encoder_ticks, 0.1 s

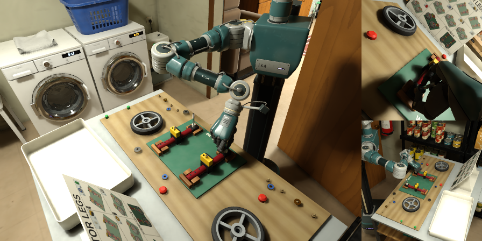R joints 87 37 -103 127 42 -88 105, 466 -45 59, 0 0 -100, 99 -17 0, 7, tips 21 30 107, 18 61 108, 6 45 63, -10 43 56, -22 42 51. Torso joints 687. Base. Camera 1060 118 703, -67 -39 -64, -47 88 -5
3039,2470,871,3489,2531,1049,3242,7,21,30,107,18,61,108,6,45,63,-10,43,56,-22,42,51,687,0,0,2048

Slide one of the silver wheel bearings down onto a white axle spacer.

3033,2469,867,3487,2522,1051,3245,0,19,41,101,20,48,100,6,45,63,-10,43,56,-21,41,52,687,0,0,2048
